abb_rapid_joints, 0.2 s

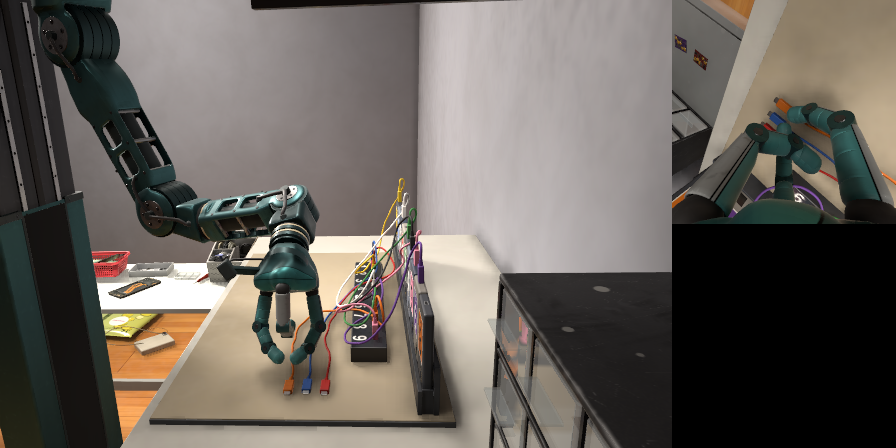R joints 9 21 81 -63 -77 -108, 522 -232 53, 8 -45 -89, -16 88 -46, 20, tips 0 28 102, 11 6 148, -12 7 149. Torso joints 731. Base. Camera 759 -858 436, -23 93 -27, 97 24 -3
MoveAbsJ [9.2,20.8,80.7,-63.0,-77.1,-108.5], vmax, fine, tool0;
g_MoveTo 19.9;
Set_thumb [0.0,27.6,102.3];
Set_index [11.3,6.5,148.0];
Set_middle [-12.3,7.1,148.9];
Set_torso [730.8];
Set_base [0.0,0.0,0.0];

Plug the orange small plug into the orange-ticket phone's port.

MoveAbsJ [9.2,20.8,79.9,-63.1,-76.7,-107.6], vmax, fine, tool0;
g_MoveTo 25.6;
Set_thumb [0.0,28.1,103.5];
Set_index [15.1,9.4,152.8];
Set_middle [-15.3,9.1,152.8];
Set_base [-0.1,0.0,0.0];
